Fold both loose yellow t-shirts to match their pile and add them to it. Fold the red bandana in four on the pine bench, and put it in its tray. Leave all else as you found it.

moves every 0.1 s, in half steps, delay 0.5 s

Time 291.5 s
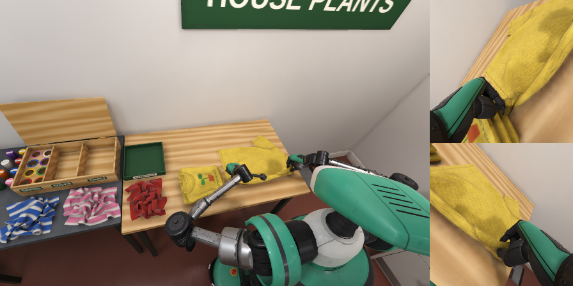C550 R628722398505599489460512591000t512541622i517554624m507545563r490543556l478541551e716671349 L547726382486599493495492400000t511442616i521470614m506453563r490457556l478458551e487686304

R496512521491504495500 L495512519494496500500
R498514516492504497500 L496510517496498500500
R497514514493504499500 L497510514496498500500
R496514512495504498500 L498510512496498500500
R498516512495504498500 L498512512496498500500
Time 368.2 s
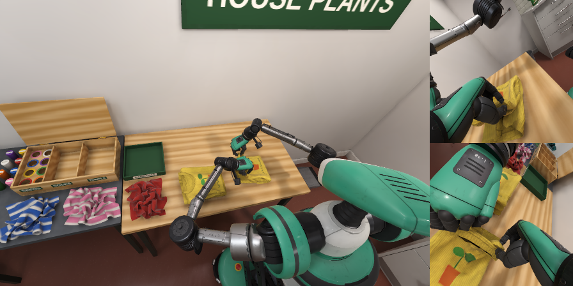C550 R557720417528596505405528484000t515538622i516555624m506545563r490543556l478542551e640669384 L565720386526596511411528463000t515460622i516444624m507455562r490457556l478458551e492684301

R494528500e482500492 L495530498501500497500
R496526500 L495526498
R496524500501500497500 L495524498501500497500
R497516497 L497516499
hold
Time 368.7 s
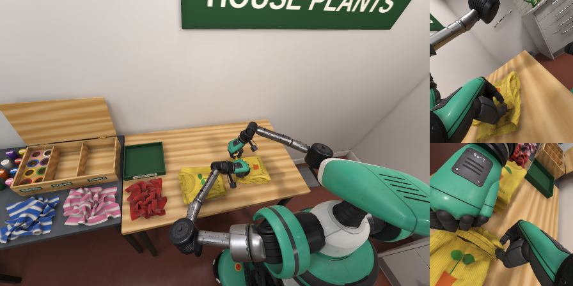C550 R554727417532595506407532484000t515538622i516555624m506545563r490543556l478542551e635668382 L563727386530595512413532464000t515460622i516444624m507455562r490457556l478458551e492685299

hold
hold
hold
hold
R500500500499500503500 L500498500501500502500
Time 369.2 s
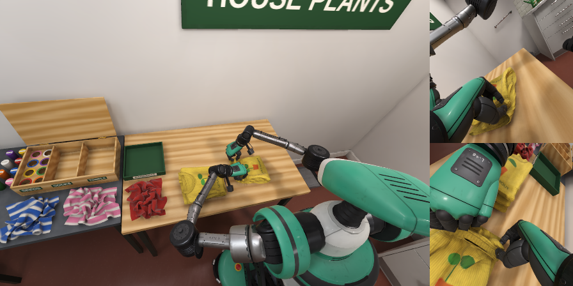C550 R553733416534594506408535484000t515538622i516555624m506545563r490543556l478542551e631669380 L562733386532594513413534464000t515460622i516444624m507455562r490457556l478458551e493687297

L499498498
R500498500499500503500t501505499i501495499m500500502r500499502l500499501 L499498498499500503500t501496499i501506498m500500502r500501502l500501501
R497498499500500504500t500497501i499503501m500499504r500499503l501498506 L497500499497500503500t501503501i500499500m499501507r500503504l501501502
R495498498t500490502i499510502m500499509r500498508l501498505 L496498500t500512502i499490501r500501506l501502507
R495498498500500504500t500492501i499508501m500499506r500499505l500499504 L495498498500500504500t500509502i499493502m499501509r500501505l501502505
R495498498497500510500t500489501i499510501l500500502 L495496498497500510500t500511501i499489501l500501503
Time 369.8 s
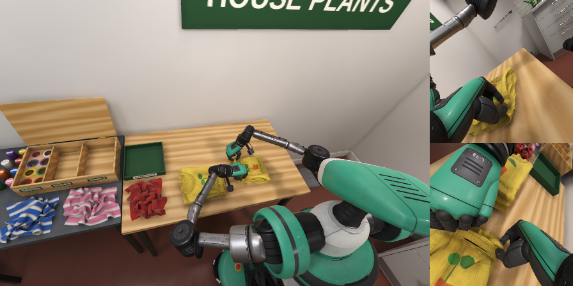C550 R553733416534594506407534484000t515538622i516555624m506545563r490543556l478542551e631669380 L562733386531594513413534464000t515460622i516444624m507455562r490457556l478458551e493687297

R496498500498500516500t500497500i500502500m500500502r500500502l500500502 L495496498493500516500t500504500i499497500m500501504r500500502l500500502
R495496498497500519500t500495500i500505500m500500502 L496496500492500518500t500505500i499496500m500500502r500500502l500500502
R495496498495500519500t500498500m500500502r500500502l500500502 L494496500492498518500r500500502
R492496497496500521500m500500502r500500502 L490496497492498518500r500500502
R488496496496500523500m500500502 L488494496490500519500i500499500l501500501
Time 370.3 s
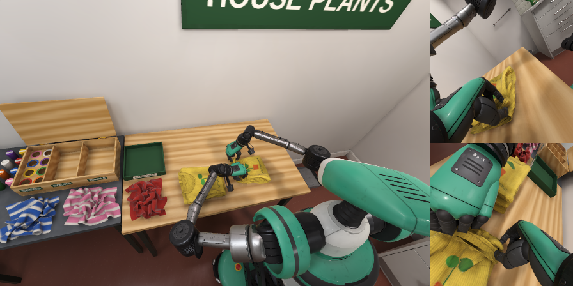C550 R552732416531595506406531484006t515532624i516562625m506543570r490541562l479539556e632669380 L561732386529595512412531464006t515468624i516438625m506456570r490459562l479460556e492686297

R485494495496500523500l501500501 L486494497491500521500r500501501
R484496493496500521500 L483496496491500521500r500501501
R483496496496500521500 L483496494491500521500i500499500
R483496494496500521500 L481494495491500521500
R483496496496500523500 L483494496491500521500
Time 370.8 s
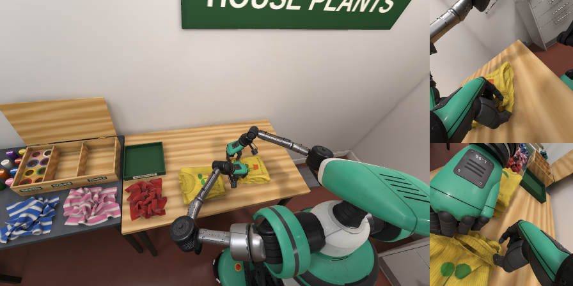C550 R550732416515599502403516483015t515526624i516568625m506543573r490541565l478539559e639673383 L558732385514599506409516461015t515475624i515433626m506456574r490459565l478461559e492684300

R485496495496500521500 L485494495490500519500
R483494496497500519500 L485494495493500516500
R483494494499500513500e502506499 L483494496494500513500
R483492494500500511500 L483494496496500510500
R485492495499500509500 L485492495495500509500
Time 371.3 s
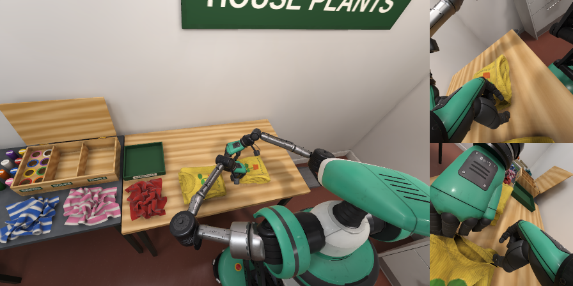C550 R545731414496600499402496483016t515525624i516569625m507543574r490541566l479539559e644678383 L553731384496600499408496461016t515475624i515432626m506456574r490460566l479461559e492682304

R490490496497500510500 L488490496497500508500
R492488497497500510500 L493488499497500508500
R497486499 L497484499
R500482500 L500478500499500503500
R502472499 L502472499
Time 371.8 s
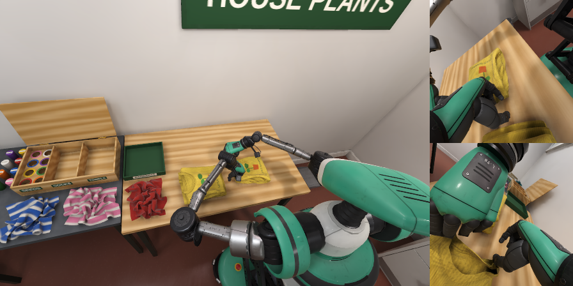C550 R540730413482598497403482483016t515525624i516569625m507543574r490541566l479539559e645681382 L549730383483598493409481462016t515475624i515432626m506456574r490460566l479461559e492681307

R502466499 L504466500
R504460500 L504460500
R505456502 L505456502e498482512
R507450501 L510452503
R509450501 L510450503
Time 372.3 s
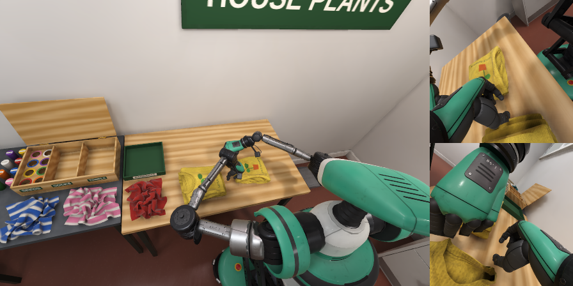C550 R538726413476597496404476483016t515525624i516569625m507543574r490541566l479539559e646682382 L546726382478597491411476462016t515475624i515432626m506456574r490460566l479461559e492679309

R509466501 L507468501
L502486499
hold
hold
L500500500
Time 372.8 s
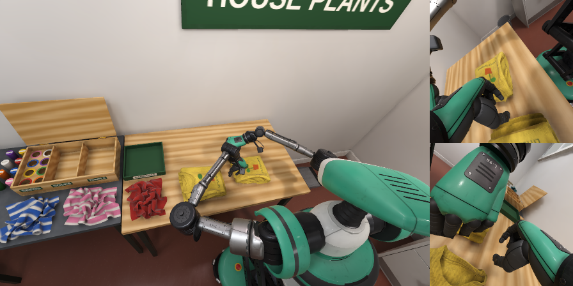C550 R539716413476597496404476483016t515525624i516569625m507543574r490541566l479539559e648678384 L548716383477597491411476462016t515475624i515432626m506456574r490460566l479461559e492676311

hold
Rt500499500i499501500
R516500502499500503500 L517500504t500501500i500499500
R540500510e543506506 L544500508499502503500t501500500i499500500
R562500516499500503500t500498500i500501500e561508508 L565500511t500502500i500498500
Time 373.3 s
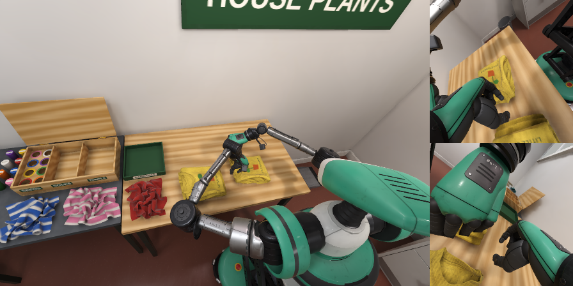C550 R540712413476597496404476483016t515525624i516569625m507543574r490541566l479539559e649676384 L548712383478597491411476462016t515475624i515432626m506456574r490460566l479461559e492675312

R569500515500500504500t500499500e564510504 L569500511498502505500t501500500i499500500
R566500514t500497500i500502500e562512499 L566500510t500503500i500497500
R561500512500500504500t500499500i500501500e557510497 L564500509499502503500t500499500i500500499
R561504512t500497500i500502500 L561502508499502503500t500503500i500496500
R559502513499500503500t500499500i500501500 L560502510500502504500t499500500i500499500
R557502514497500503500t500497500i500503500 L558502511500502504500t500504500i500496500
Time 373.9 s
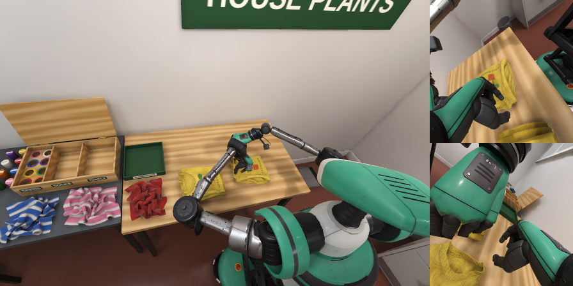C550 R547712415475597496405475483017t515524624i515570625m507543574r490541566l479539559e656677385 L555712384476597490411474463016t515475624i515431626m506456574r490460566l479461559e495677318

R554502511 L558502509499502503500
R554504511499500503500 L555502508499502503500
R551506510 L552506507
R550508512499500503500 L551510508
R549512510 L551512508501502502500
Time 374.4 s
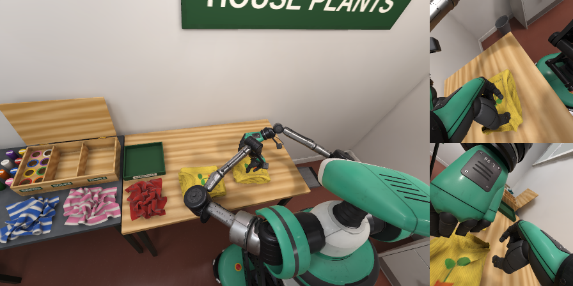C550 R563712418472596496406471484021t515522624i515572625m507543574r490541566l479539559e670680384 L571712386473596489411471465020t515477624i515428625m506456574r490460566l479461559e503679330

R547516509499500503500e535504490 L548516507499502503500
R547520509 L546518507
R545522510 L543522506
R542522509501498502500 L543522506501502502500
R540526508 L543526504
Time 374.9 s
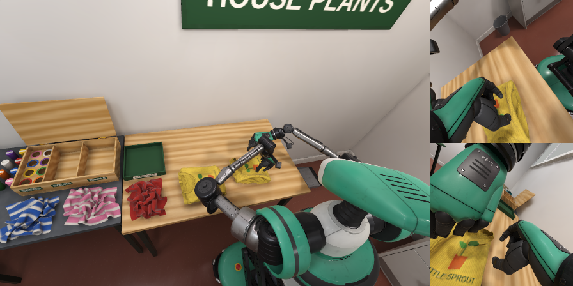C550 R576714421469595495406469484024t515520624i515574625m507543574r490541566l479539559e681683382 L585714388470595489411468466024t515480624i515426625m506456574r490460566l479461559e512681339

R540526510499500503500 L539528506
R530522505 L530522505500500500500
hold
hold
hold
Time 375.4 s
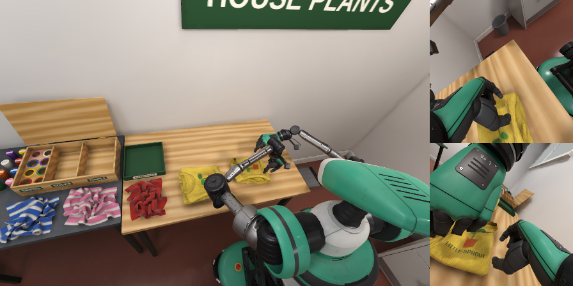C550 R588719423467594494407467484024t515520624i515574625m507543574r490541566l479539559e689684379 L597719390469594488411466468024t515480624i515426625m506456574r490460566l479461559e521683345

hold
R500502500 L500502500
R499518498 L496518501
R497534497 L492534501e493506494
R495542498 L489540500
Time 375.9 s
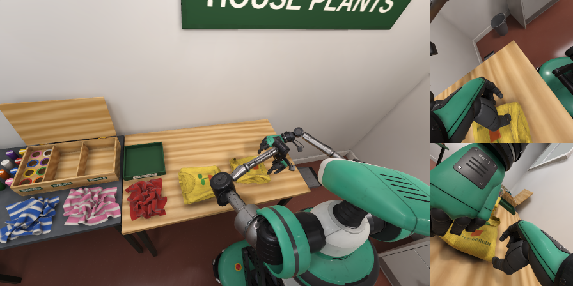C550 R594723424466594494408465484024t515520624i515574625m507543574r490541566l479539559e692686377 L603723391468594488412466468024t515480624i515426625m506456574r490460566l479461559e526684347

R495540498 L490538502
R497534499 L492534501
R499530496 L494530500
R499524498 L494524500
R499518498e497500499 L494518500
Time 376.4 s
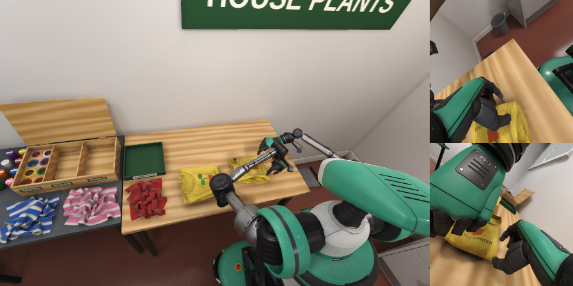C550 R593726424466594494407466484024t515520624i515574625m507543574r490541566l479539559e691687376 L602726391468594488411466468024t515480624i515426625m506456574r490460566l479461559e526685346

R498512501 L496512501
R500508500 L498508501
hold
L497506499499500503500i499498501
Rt501501500i500498500 Lt500498500i499500501
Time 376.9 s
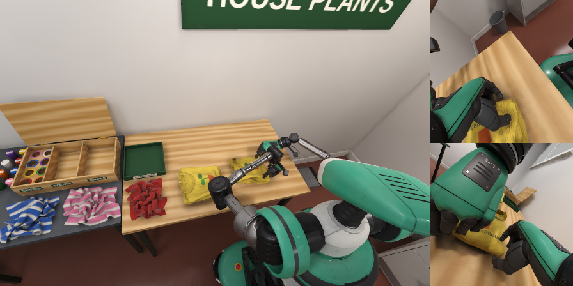C550 R593735423466594494408466484024t515520624i515574625m507543574r490541566l479539559e689691375 L600735391468594488411466468024t515480624i515426625m506456574r490460566l479461559e524688344

R497504499t501504500i500496500 Lt500494499i500501500
Rt501509499i501491499m500500497r500500497l500500498 Lt501490498i501506499m500500497r500500497l500500498
Rt501513498i501487497 L495508498t501486497i501511498l500500497
R497502499t501513498i501487497m500500497r500500497l501500497 L495506498t501487497i501511498m500500497r500500497
Rt500495501i499504501m500500502r500500502l500500502 Lt501490498i501508498m500500497r500500497l501500497
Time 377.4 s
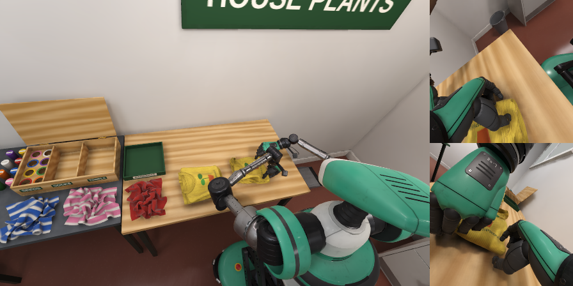C550 R593736423466594494407466484024t514521624i515574625m507543574r490541566l479539559e689691375 L600736392469594489411467468023t515480624i515428625m506456574r490460566l479461559e524688344

Rt500493502i499507502 Lt500493499i500506499m500500497r500500497
Rt500498501i500501501l500500502 L499500498t500497500i500503500m500500497l501499498
R497500499t500508499i501492499m500500498r500500498l500500498 L497500499t500496500i500504500m500500497r500500497l500500498
R496502500t501513497i502486497m500500497 Lm500500497l500500498
R496502500t501513497i502487497m500500497r500500497l501500497 L496500500t500495499i500505499m500500497r500499497l500500498
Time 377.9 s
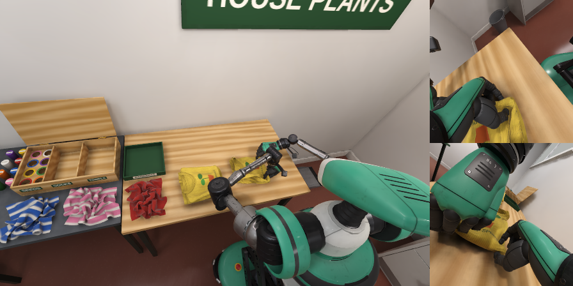C550 R592737423466594494407466484006t515532623i516563623m507543571r490541563l479539557e689691375 L599737392468594488412466468006t516468622i516437623m506457571r490460563l479461557e524688344

R496502500t501510497i501490497m500500497r500500497l501501497 L495502498t500495499m500500497l500499498
R495502498m500500497r500500497 L495502498t500494498i501506498m500499498
R495502498t500507498i501492497m500500497r500500497l500500498 L495502498t500492498i501508498r500499499
Rt500507498m500500497r500500497l500500498 L496502500m500499499l500499499
R496502500i501491497m500500497l500500498 L496504500t500492498i501508498m500499499r499499499
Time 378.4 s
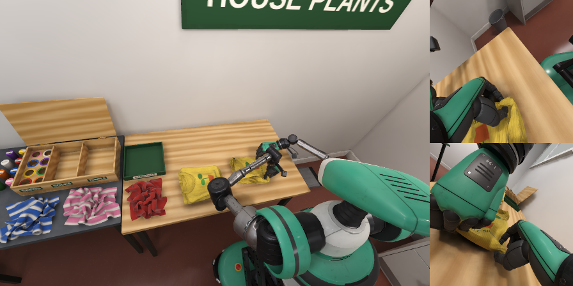C550 R592737423466594494407466484004t516534623i516562624m507543572r490540564l479539558e688691375 L599737391468594488412466468000t516464622i516440624m506457566r490460559l479460554e524688343

R496502500t500508498m500500497r500501497l500501498 L496504500i501509497r499499499l500499499
R495502498m500500497l500501498 L493504499t500491497
R496504500m500501498 Lr500498499
Rr499501499l500501499
Rt501508497m500501499
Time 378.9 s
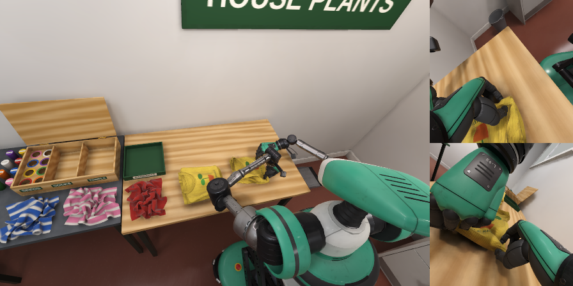C550 R591737423466594494407466484000t516537622i516558624m507543567r490540560l479540554e688691375 L598737391468594488412466468000t516462622i516441624m506456563r490459557l479459552e523689343

Rr499501499
Rr500502499 L497504499
L496506500
R497502499
hold
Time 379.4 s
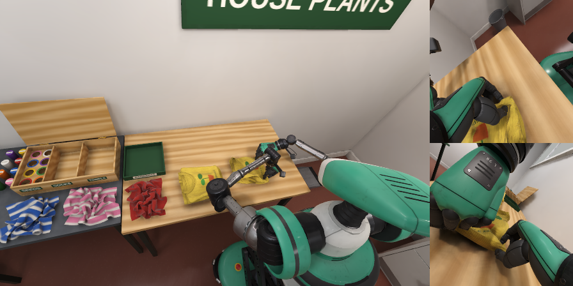C550 R590738423466594494408465484000t516538623i516558624m507545563r490542556l478542551e687691375 L597737391468594489412466468000t516462623i516442624m506455563r490457556l478458551e523689342

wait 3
L495506498
R498500501 L495504498
R498496501 L496500500
R497488499 L496492500
R496480500 L495482498
R495470498 L495470498
R492462497 L495462498
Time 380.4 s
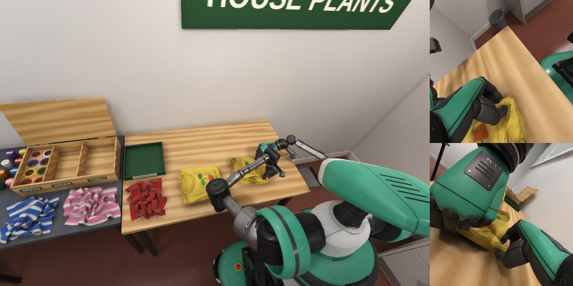C550 R590738422466594494408465484000t516538622i516558624m507545563r490543556l478542551e687692375 L597737391468594489412466468000t516462623i516442624m506455563r490457556l478458551e522689342

R492456497 L493456499
R490452497 L493452499
R493458499 L495460498
L497480499
hold
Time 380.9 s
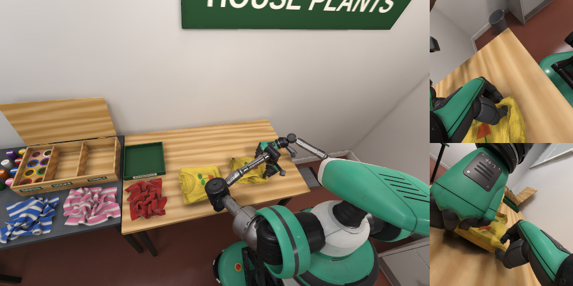C550 R588733422466594494407466484000t516538622i516558624m507545563r490543556l478542551e687690376 L596733391468594488412466468000t516462622i516442624m506455563r490457556l478458551e521688342

R500500500 L500500500
hold
hold
hold
hold
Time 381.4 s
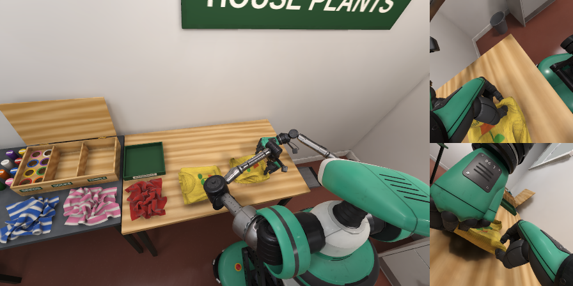C550 R587725422466594494407466484000t516538622i516558624m507545563r490543556l478542551e688687377 L594725390468594488412466468000t516462622i516442624m506455563r490457556l478458551e520684343

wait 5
R490478496e501486508 L490478497
R480456493 L482456492
R473442492 L475442491
R472442490 L474442489
R472442490 L475442491
R472444490 L474444489
R472444490 L471444488
R470444489 L471444488e478472494
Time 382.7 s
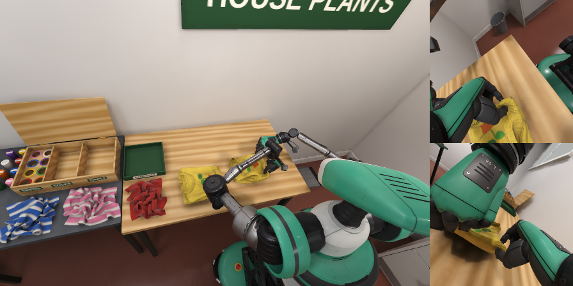C550 R585721421466594494407466484000t516538622i516558624m507545563r490543556l478542551e688685379 L593721390467594489412465468000t516462622i516442624m506455563r490457556l478458551e519683343

R467442487 L469442487
R466440486 L468440485
R465440482e478470515 L465440482
R464440480 L464440480
R463442478 L464442480
